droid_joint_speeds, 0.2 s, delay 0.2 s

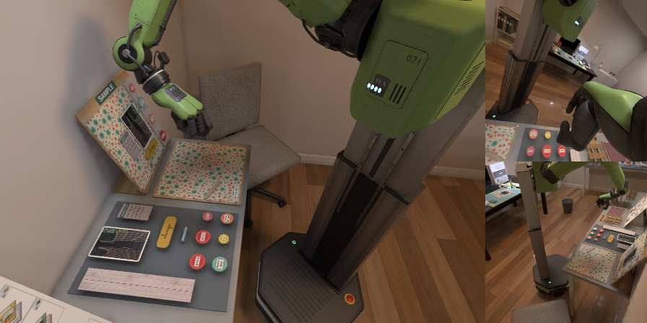R joints -49 138 95 65 41, 401 -291 344, -7 10 -99, -41 91 12, 9, tips 18 30 107, 18 64 108, 6 44 75, -10 40 66. Torso joints 855. Base. Camera 640 185 761, -46 -55 -69, -79 61 4

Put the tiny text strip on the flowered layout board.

[0.01, -0.03, 0.00, 0.01, -0.01, 0.91, 0.000, 0.000, 0.000, 0.000, 0.000, 0.000, 0.000, 0.000, 0.000, 0.000, 0.000, 0.000, 0.000, 0.000, 0.000, -0.19]
